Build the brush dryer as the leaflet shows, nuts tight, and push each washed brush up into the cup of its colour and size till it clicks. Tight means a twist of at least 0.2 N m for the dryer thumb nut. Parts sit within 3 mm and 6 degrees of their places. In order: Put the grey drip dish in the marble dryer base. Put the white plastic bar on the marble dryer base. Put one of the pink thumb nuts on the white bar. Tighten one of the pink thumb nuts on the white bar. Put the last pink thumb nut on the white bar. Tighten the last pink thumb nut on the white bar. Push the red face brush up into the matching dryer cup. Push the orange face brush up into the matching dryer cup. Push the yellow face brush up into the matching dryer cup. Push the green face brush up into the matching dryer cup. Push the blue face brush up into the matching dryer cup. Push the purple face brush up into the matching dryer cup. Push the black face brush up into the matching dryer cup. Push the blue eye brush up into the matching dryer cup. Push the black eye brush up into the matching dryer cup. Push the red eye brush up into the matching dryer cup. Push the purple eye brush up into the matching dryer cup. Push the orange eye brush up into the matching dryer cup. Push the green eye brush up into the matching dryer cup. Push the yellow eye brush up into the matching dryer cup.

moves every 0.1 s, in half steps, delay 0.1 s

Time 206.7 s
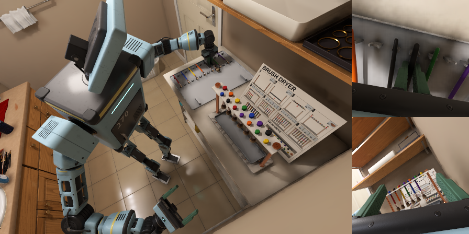C556 R476671268577455545561532427100e358682251 L521725510501600499590499543011e444666499

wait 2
L500476500
L499454498
L498442485498502499500
L496448468496508499500
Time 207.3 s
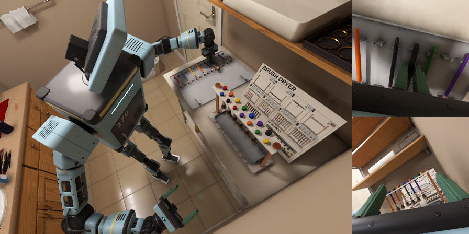C556 R476671268577455545561532427100e358682251 L521720510501600500590499543011e444664500

L495468439491516496500
L493494409488520491500
L490506388487524488500
L489506375486528484500
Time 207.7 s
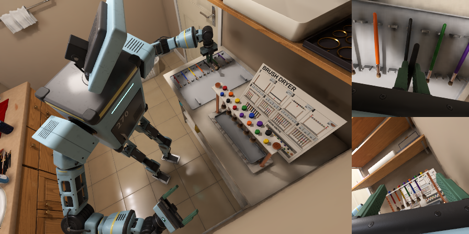C556 R476671268577455545561532427100e358682251 L520713497505600494594497533011e440666500

L489506369486530482500
L489506369487530478500
L491504369490528477500
L490504371490526475500
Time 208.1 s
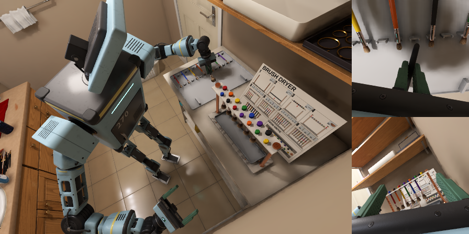C556 R476671268577455545561532427100e358682251 L517714470515597483598487513011e434674497

L493502370493526471500
L493500370495526470500e491534473
L492498372500522469500e497536470
L492498372502520468500e502536468
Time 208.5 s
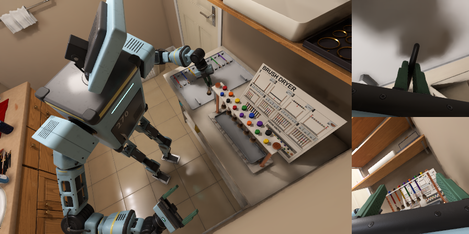C556 R476671268577455545561532427100e358682251 L514715442530592474594468495011e431681492

L492496374505520466500e508540461
L492492374508518463500e515546450
L491494376512514462500e519554437
L491488376516510461500e521558419
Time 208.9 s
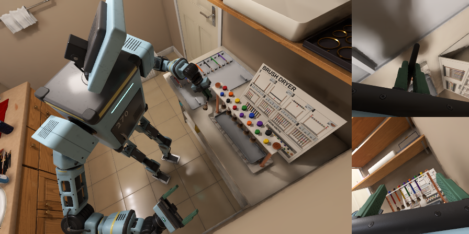C556 R476671268577455545561532427100e358682251 L512714415549583472581445480011e433690483

L496480379521508460500e523558403
L501478378525506459500
L510474381532506457500
L522466384538508456500
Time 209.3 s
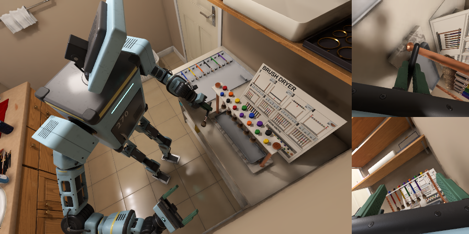C556 R476671268577455545561532427100e358682251 L510711388570568479560428466011e439702462

L532462386546508458500
L539460388549508461500
L547458390555508463500
L554456394559506466500
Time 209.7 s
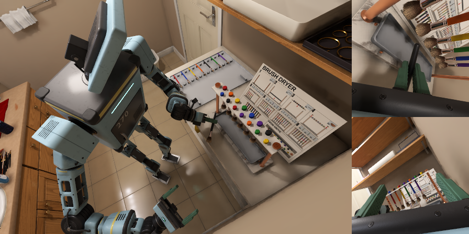C556 R476671268577455545561532427100e358682251 L516703363588547494534428439011e451705436

L557454399560502468500
L561452402563500471500
L562454406564498475500
L561456415561496481500
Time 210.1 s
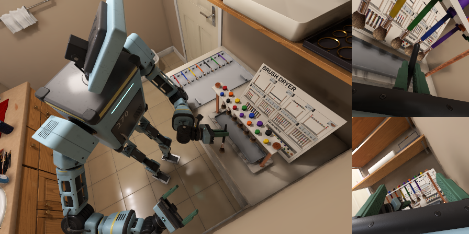C556 R476671268577455545561532427100e358682251 L528693340597523509518457412011e464696410

L558464426554496485500
L557470440546496489500
L562480467533496494500
L573490490517498496500
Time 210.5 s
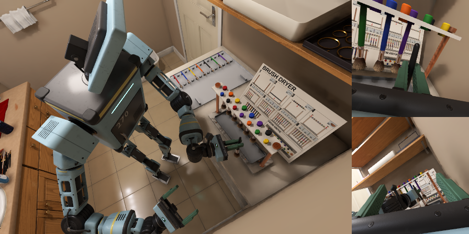C556 R476671268577455545561532427100e358682251 L540684323598503518518493402011e470682389

L579502508506500500500
L578506516
L566506517
L554506514
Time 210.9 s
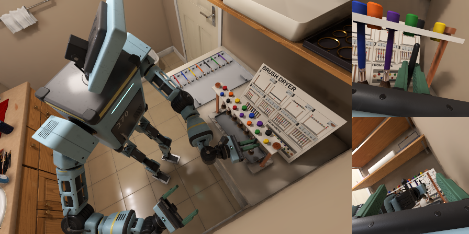C556 R476671268577455545561532427100e358682251 L556681323598498519520502402011e473673383

L532508511
L513506505
hold
hold
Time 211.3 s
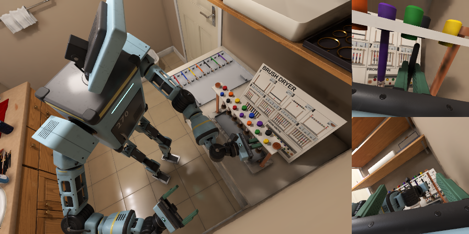C556 R476671268577455545561532427100e358682251 L564682325598499519519501402011e475670381

hold
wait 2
L500502500
hold
hold
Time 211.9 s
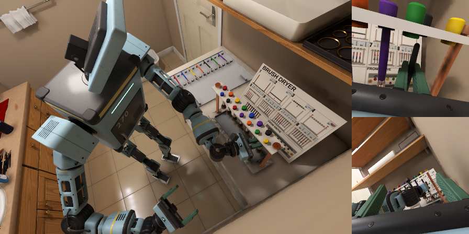C556 R476671268577455545561532427100e358682251 L564682325598499519519501402011e475670381

L501486498
L501472498
L502462501
L500464500
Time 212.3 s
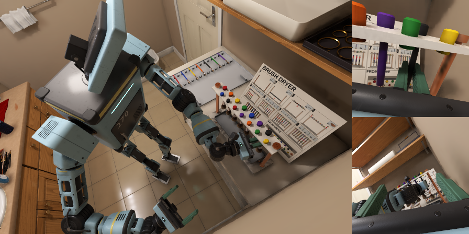C556 R476671268577455545561532427100e358682251 L564679324598500519519501402011e475669382

L500470500
L500478500
L500488500
hold
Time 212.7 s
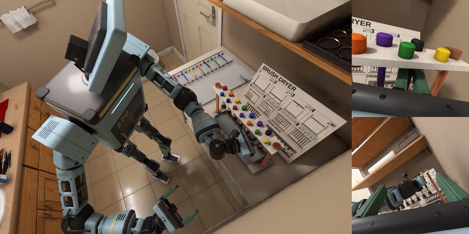C556 R476671268577455545561532427100e358682251 L564674325598500519519501402011e477669383

hold
L500498500
L498502499
L496502499
L494502498
hold
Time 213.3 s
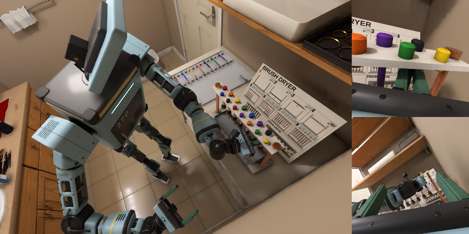C556 R476671268577455545561532427100e358682251 L564674325598500519519501402011e477669384

hold
L494502498500500500514
L494502498500500500511
hold
hold
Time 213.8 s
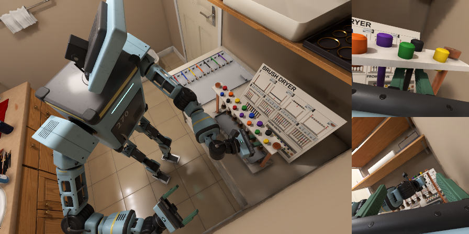C556 R476671268577455545561532427100e358682251 L563673324598500519519501402022e477669383

L498502499
L480504497
L457504491
L429506486
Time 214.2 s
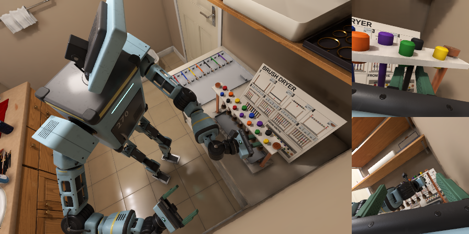C556 R476671268577455545561532427100e358682251 L561674324598500519519501402022e476670384

L409506485498500501496
L415514503488502505500
L434522524479506509500
L451536553465510514500
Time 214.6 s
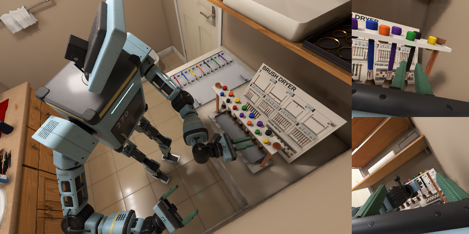C556 R476671268577455545561532427100e358682251 L544676322598502518518497402018e472678387

L458548576456512519500
L457554592448512526500e477568618
L454554598445512529500e467562626
L451554601446508533500e456554623
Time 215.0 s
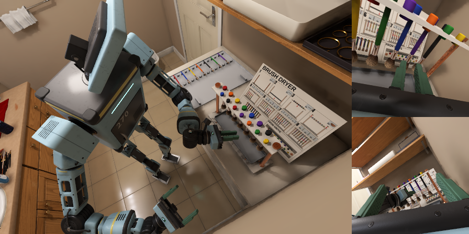C556 R476671268577455545561532427100e358682251 L534685337598521506512470405018e469692408

L451554601447504536500
L450554603451502539500
L450552603454500542500
L452550605457498545500
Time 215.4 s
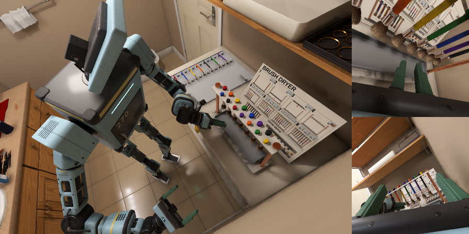C556 R476671268577455545561532427100e358682251 L524697359588545488520440422018e458702434

L452548605461494548500
L453544608466492551500
L455540610472490553500
L456534613478488552500
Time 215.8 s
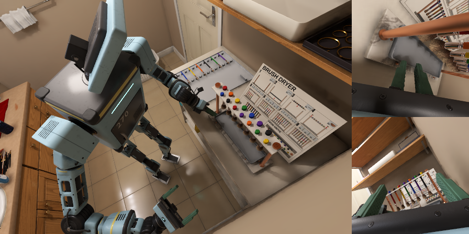C556 R476671268577455545561532427100e358682251 L513707382568568474546432443018e446702459

L458530615483486551500
L457522617487480550500e452458574
L457514619492476547500e449464559
L452508620497472543500e448466550
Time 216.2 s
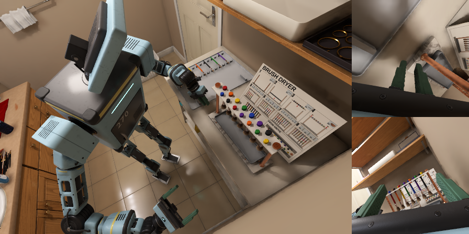C556 R476671268577455545561532427100e358682251 L505713407542585469574448458018e435693479

L448504619502468540500e444472541
L448498619504464534500e442474530
L446496618506462533500e440478524
L444494620509460529500e440460534
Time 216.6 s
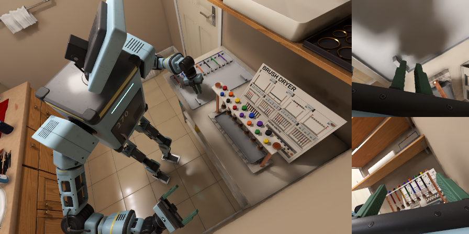C556 R476671268577455545561532427100e358682251 L494713432523594475593472478018e423686489

L445490618510460525500e438436546
L443488617511458521500e436436539
L443486617511456520500e432436532
L441486615514456518500e434438524
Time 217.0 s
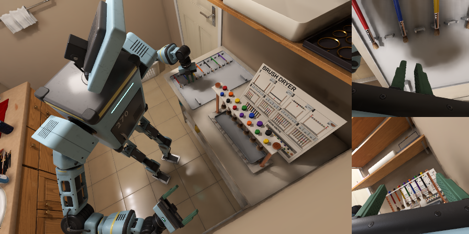C556 R476671268577455545561532427100e358682251 L483711457510598486599490506018e409675497

L445484610515458514500e436440516
L452494595512462511500e445460504
L462502575510470509500
L475520547507482506500
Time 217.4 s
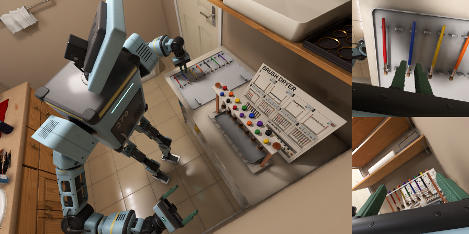C556 R476671268577455545561532427100e358682251 L472708480503600496594498535018e396663501

L490532522504492501500
L496524507
L499508502
hold
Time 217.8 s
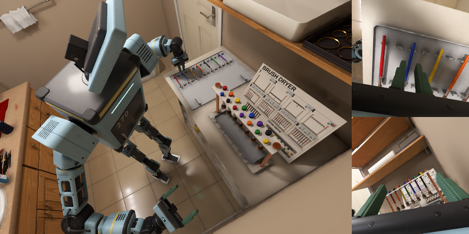C556 R476671268577455545561532427100e358682251 L468712487501600500590499543018e392664499

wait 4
L500498500
hold
hold
hold
